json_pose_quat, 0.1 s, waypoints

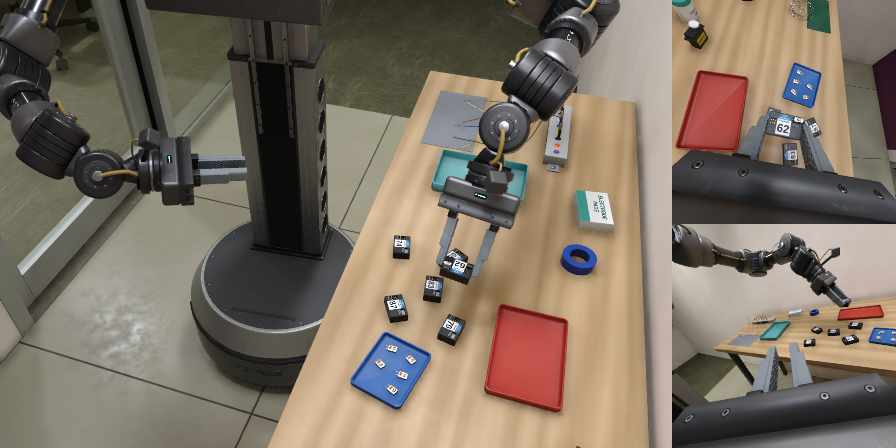R 448 111 192, -43 89 -14, 90 42 -10, 17. L 514 477 122, 59 -17 -79, -23 -97 4, 44. Camera 1172 436 803, -71 -16 -69, -22 98 -1
{"right": {"position": [0.448, 0.111, 0.192], "rotation": [0.572, -0.432, -0.618, -0.323], "gripper": 0.017}, "left": {"position": [0.514, 0.477, 0.122], "rotation": [0.055, 0.941, -0.102, 0.318], "gripper": 0.044}}

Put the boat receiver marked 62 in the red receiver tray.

{"right": {"position": [0.447, 0.111, 0.192], "rotation": [0.572, -0.433, -0.618, -0.322]}, "left": {"position": [0.551, 0.553, 0.117], "rotation": [-0.002, 0.944, 0.037, 0.327], "gripper": 0.035}}
